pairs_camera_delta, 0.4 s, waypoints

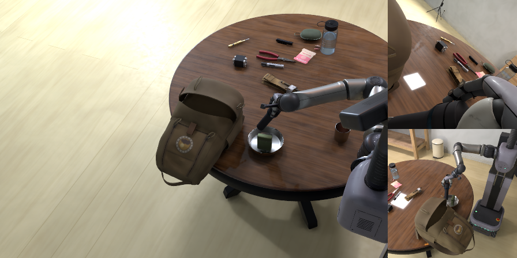R 316 -78 1776, -16 56 82, 13 -81 58, 36, tips 12 12 104, 20 59 105, 5 63 105, -9 36 47. Camera 2268, -11 -65 -75

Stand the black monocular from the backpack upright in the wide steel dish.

position x=-17 y=+6 z=+6 rotation rx=-2.8 ry=+10.5 rz=-12.6 grip=-15 thumb thumb_x=+0 thumb_y=+25 thumb_z=-6 index index_x=-1 index_y=-8 index_z=-2 middle middle_x=-1 middle_y=-15 middle_z=-5
